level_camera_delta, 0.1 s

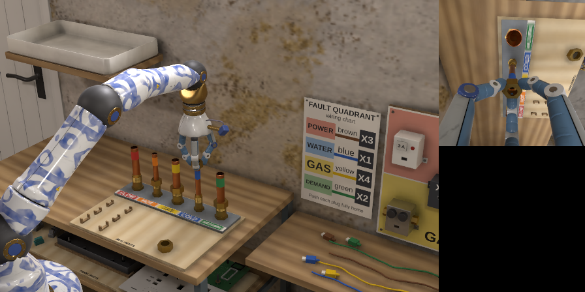R -81 827 1585, 1 100 1, -89 1 -46, 21, tips 0 -18 146, 17 10 146, -16 9 146. Base. Camera 994, -1 44 90, 100 2 0

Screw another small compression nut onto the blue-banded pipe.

R500514500500500500485t500521489i476486485m524485484 B500500500
